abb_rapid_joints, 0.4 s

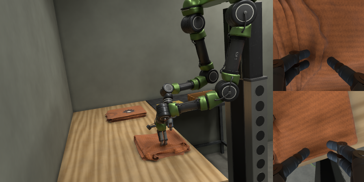R joints -5 -22 111 37 -73 111, 345 -132 89, 0 1 -100, -38 -93 -1, 32, tips 0 -26 145, 12 24 147, -12 24 147. L joints -23 6 75 48 -72 95, 451 -39 47, -1 -13 -99, -11 -99 13, 33, tips 0 25 145, 12 -25 146, -12 -25 147. Torso joints 772. Base. Camera 928 1213 646, -27 -94 -20, -95 30 -12
T_ROB_R: MoveAbsJ [-5.2,-21.6,111.4,37.2,-72.6,111.4], vmax, fine, tool0;
T_ROB_R: g_MoveTo 32.2;
T_ROB_R: Set_thumb [0.0,-25.6,145.3];
T_ROB_R: Set_index [11.5,23.7,146.6];
T_ROB_R: Set_middle [-11.5,23.6,146.9];
T_ROB_L: MoveAbsJ [-22.8,6.5,75.3,48.1,-72.2,95.1], vmax, fine, tool0;
T_ROB_L: g_MoveTo 32.6;
T_ROB_L: Set_thumb [0.0,25.2,145.4];
T_ROB_L: Set_index [11.5,-24.6,146.4];
T_ROB_L: Set_middle [-11.5,-24.6,146.8];
Set_torso [772.4];
Set_base [0.0,0.0,0.0];

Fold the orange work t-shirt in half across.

T_ROB_R: MoveAbsJ [-3.6,-21.8,111.1,37.1,-72.2,111.1], vmax, fine, tool0;
T_ROB_R: g_MoveTo 31.7;
T_ROB_R: Set_thumb [0.0,-25.4,145.3];
T_ROB_R: Set_index [11.5,23.6,146.6];
T_ROB_R: Set_middle [-11.5,23.6,146.7];
T_ROB_L: MoveAbsJ [-23.0,7.3,71.3,49.0,-69.9,92.6], vmax, fine, tool0;
T_ROB_L: g_MoveTo 32.3;
T_ROB_L: Set_thumb [0.0,25.2,145.3];
T_ROB_L: Set_index [11.5,-25.0,146.9];
T_ROB_L: Set_middle [-11.5,-24.2,146.7];
Set_base [0.0,0.2,0.0];
